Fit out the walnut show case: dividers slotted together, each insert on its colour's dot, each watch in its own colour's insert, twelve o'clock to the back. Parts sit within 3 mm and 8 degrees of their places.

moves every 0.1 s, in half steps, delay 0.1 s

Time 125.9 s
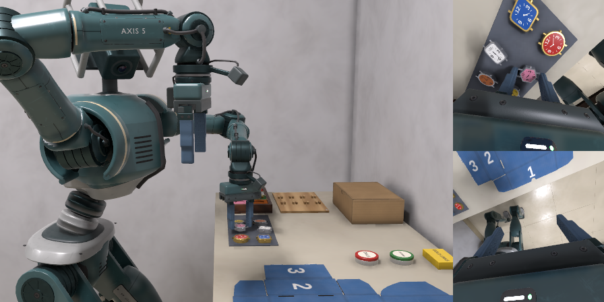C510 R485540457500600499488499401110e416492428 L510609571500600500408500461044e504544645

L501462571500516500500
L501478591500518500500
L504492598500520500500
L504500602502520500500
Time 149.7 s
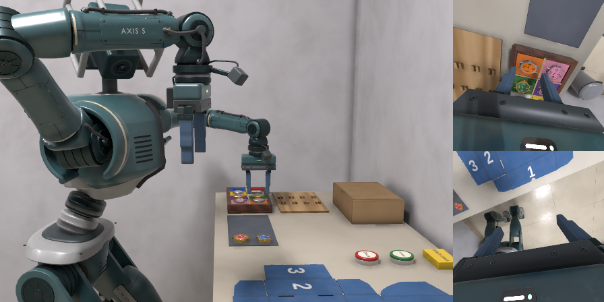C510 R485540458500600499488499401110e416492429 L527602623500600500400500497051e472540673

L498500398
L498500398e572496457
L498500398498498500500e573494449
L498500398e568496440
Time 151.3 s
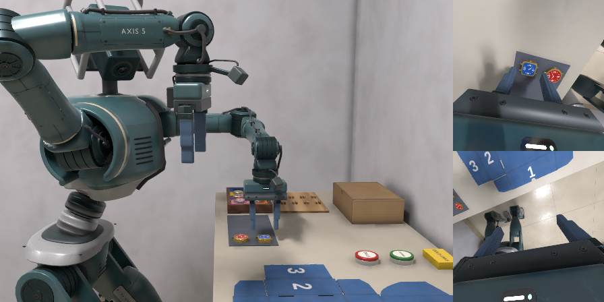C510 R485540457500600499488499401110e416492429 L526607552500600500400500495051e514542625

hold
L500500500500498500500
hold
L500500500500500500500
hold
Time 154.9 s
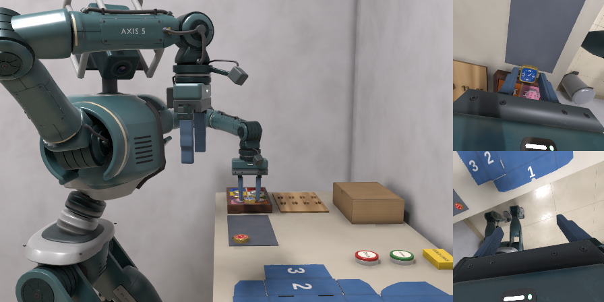C510 R485540458500600499488499401110e416492429 L518602615500600500400500496042e471540673

L489500604500502500500
L489500606
L487500605
L487500605502502500500
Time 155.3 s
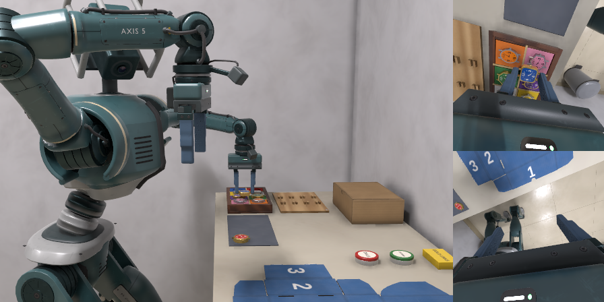C510 R485540458500600499488499401110e416492429 L515602638500600499400500497042e452540679

L489500604
L490500602
L488500599e457506503
Re500504500 L490506584e469508501
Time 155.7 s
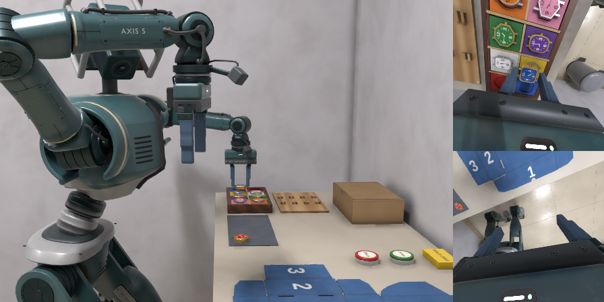C510 R485540458500600499488499401110e416492429 L512602661499600500400499498042e440540680

L493516556500502500500
L497516530
L498508512
hold
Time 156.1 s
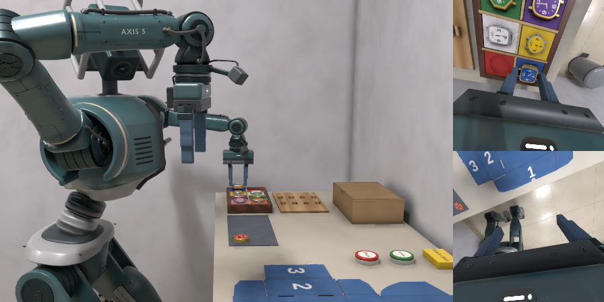C510 R485540458500600499488499401110e416492429 L511605669499600500400499499042e438541680

hold
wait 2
L500508498500498500500
L501516496
L500516498
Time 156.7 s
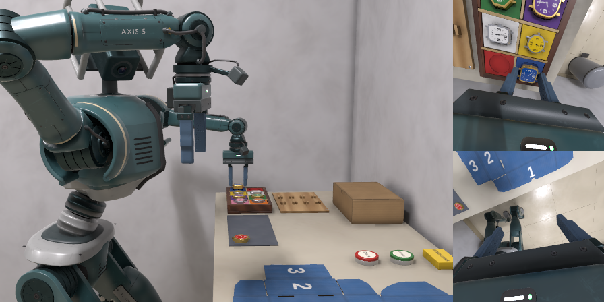C510 R485540458500600499488499401110e416492429 L511605669499600500400499498042e438541680

L500512500
hold
hold
hold
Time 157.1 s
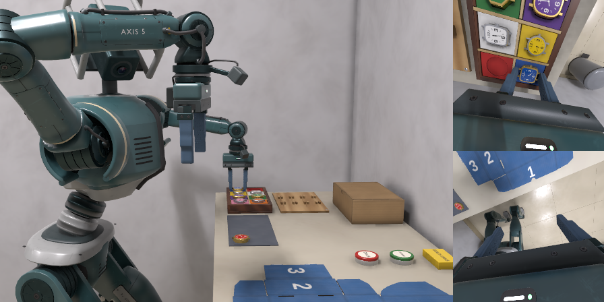C510 R485540457500600499488499401110e416492429 L511608669499600500400499498042e438541680

L500502500500498500510
L500502500500498500507
L500502500500500500500
hold
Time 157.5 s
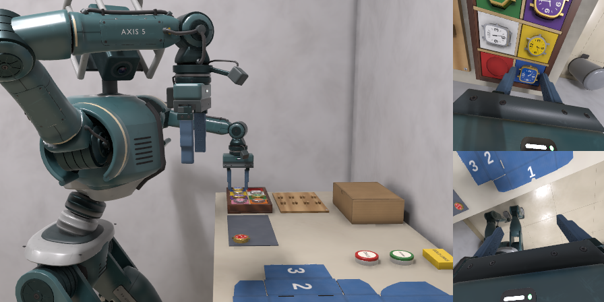C510 R485540458500600499488499401110e416493429 L511608669499600500400499497049e438541680

L501492496500500500508
L500476486
L500474462
L497486431
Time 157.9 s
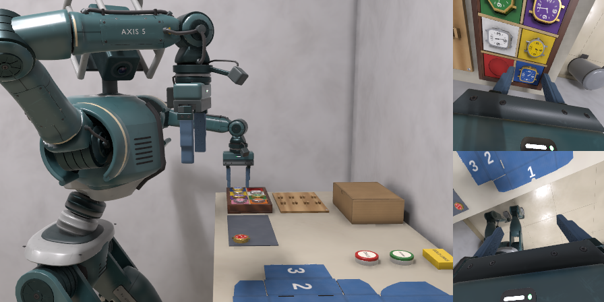C510 R485540458500600499488499401110e416492429 L511604665500600500400500497057e439541680

L499496409
L498500398
L498500398
L498500398
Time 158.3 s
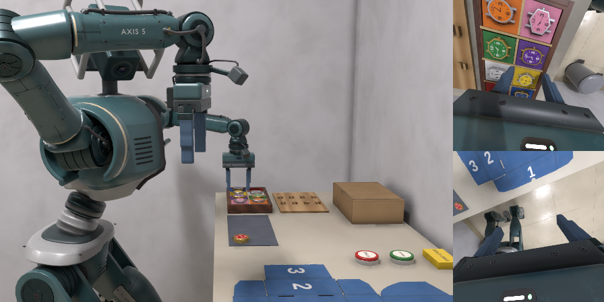C510 R485540458500600499488499401110e416492429 L511604644500600500400500497057e446540680

L498500398500502500500
L500500399e573498486
Re500498498 L500500399e580494481
L498502398e585494473
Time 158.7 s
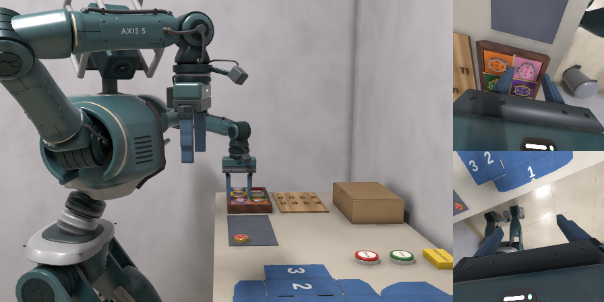C510 R485540457500600499488499401110e416492428 L511604621500600501400500498057e462540677

L498500398
L498500398
L500500399
L500500399
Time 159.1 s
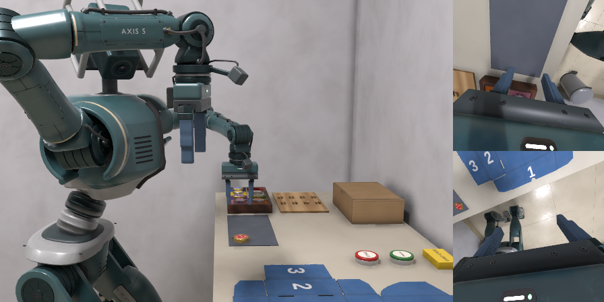C510 R485540458500600499488499401110e416492428 L511604599500600501400500498057e483540667

L498500400e587498429
L498500400e580496422
L498500398e575500415
L498500398e567502410
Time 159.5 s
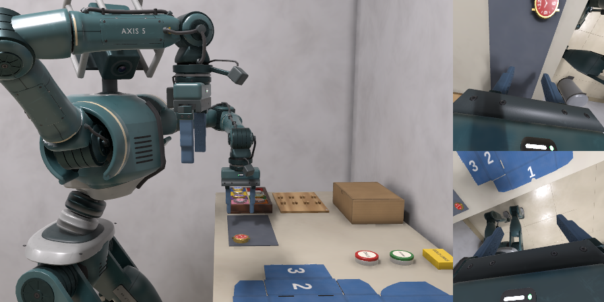C510 R485540458500600499488499401110e416492428 L511604576500600501400500498057e501540649

L500500401
L499502405
L499508421
L500516447
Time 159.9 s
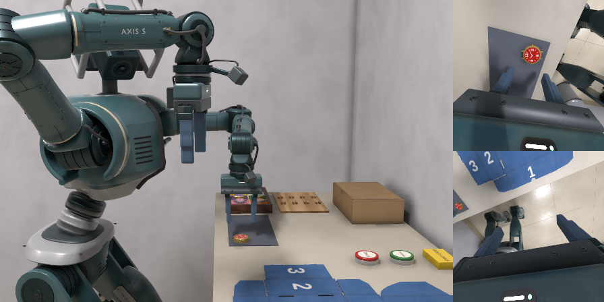C510 R485540457500600499488499401110e416492428 L510605556499600501400499498057e512541630

L500516474
L499510492
L500502498
hold
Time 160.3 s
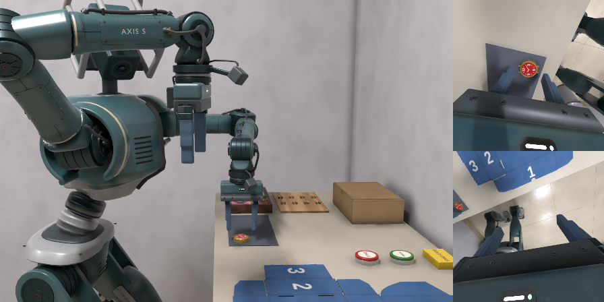C510 R485540457500600499488499401110e416492428 L511607552500600500400500498057e513543626

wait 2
L500500502500496500500
L500502500500492500500
L500506500500488500500
L500506500500484500500
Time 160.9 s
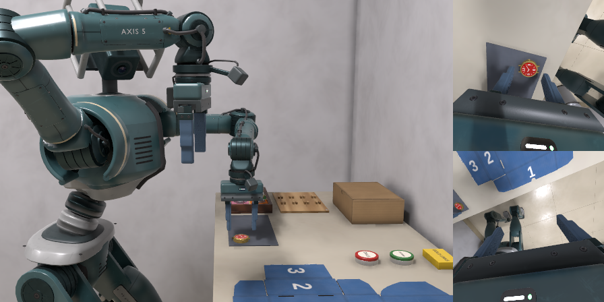C510 R485540458500600499488499401110e416492428 L511607552500600500400500494057e513543626

L500508500500482500500
L500510500500482500500
L500516500500486500500
L500520500500490500500
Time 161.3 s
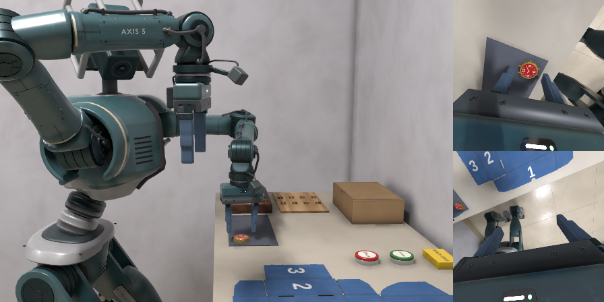C510 R485540458500600499488499401110e416492428 L511609552500600500402500482057e513544626

L498520500
L500516500
hold
L500502500
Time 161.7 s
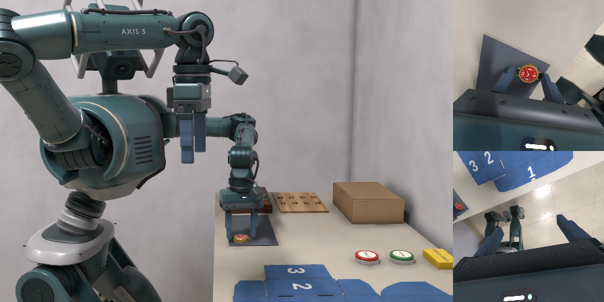C510 R485540457500600499488499401110e416492428 L511613553500600500402500478057e513547626

L500500500500500500486
hold
hold
hold
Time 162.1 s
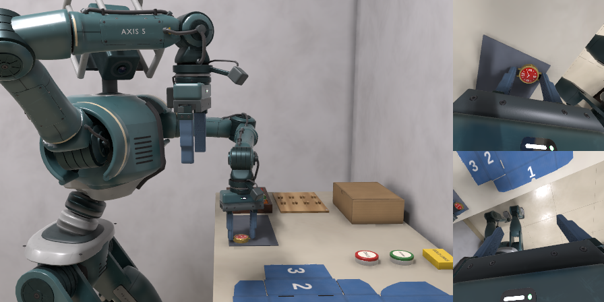C510 R485540457500600499488499401110e416492428 L511613552500600500402500478047e513547626

L500496500
L500476502500500500494e501480506
L500454510
L506448539500504500500
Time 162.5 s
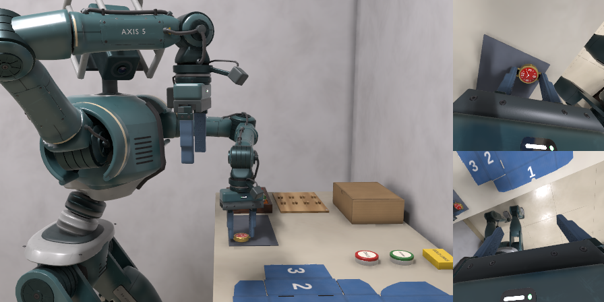C510 R485540458500600499488499401110e416493429 L511610553500600500402500478047e513543627

L511456571500506500500
L515476594500504500500
L516490602500504500500e446490595
L516498604500506500500e437492591
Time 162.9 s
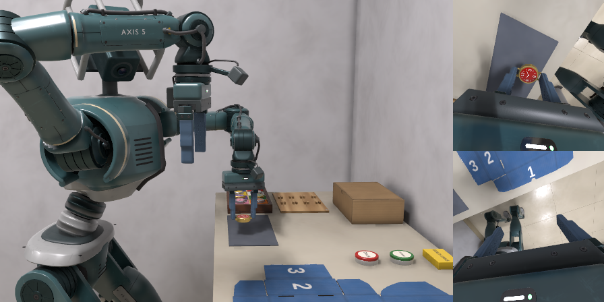C510 R485540458500600499488499401110e416493428 L513602569500600500402500481047e504540646

L516502604500506500500e431496586
L516502604502506500500e426500579
L515500606502504500500e419498572
L516500604500504500500
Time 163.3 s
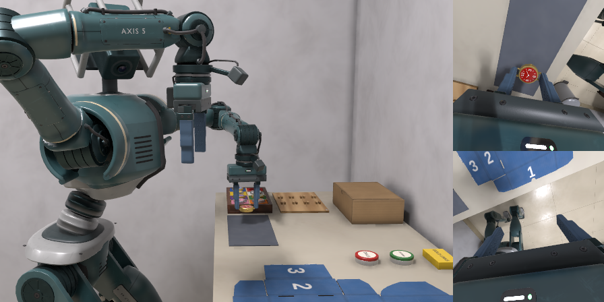C510 R485540458500600499488499401110e416492428 L516602592500600500401500486047e487539664

L516500604500506500500
L516500604502506500500
L516500604502504500500
L517500604500504498500
